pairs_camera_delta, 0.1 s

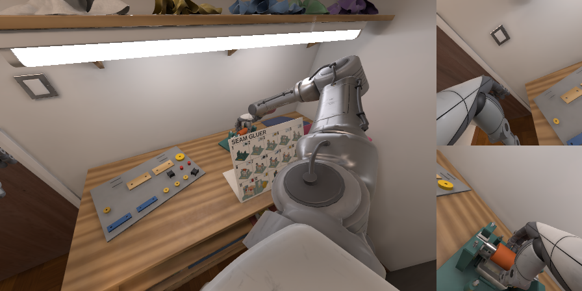R 151 -81 931, -1 75 66, -71 -47 53, 44, tips 14 20 134, 25 80 135, 7 80 135, -11 81 132. L -513 71 361, 0 75 66, 70 47 -54, 104, tips 9 10 133, 25 -112 135, 6 -113 135, -11 -113 131. Base. Head -44 41. Camera 653, 0 -75 -66

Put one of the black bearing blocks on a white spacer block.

R: position x=+0 y=-3 z=-2 grip=+1 thumb thumb_x=-1 thumb_y=+0 thumb_z=+0 index index_x=+0 index_y=+1 index_z=+0 middle middle_x=+0 middle_y=+0 middle_z=+0 ring ring_x=+0 ring_y=+0 ring_z=+0 | L: position x=+0 y=+0 z=+0 rotation rx=+0.1 ry=+0.0 rz=-0.1 | base forward=+0 left=+0 turn_left=+0.0
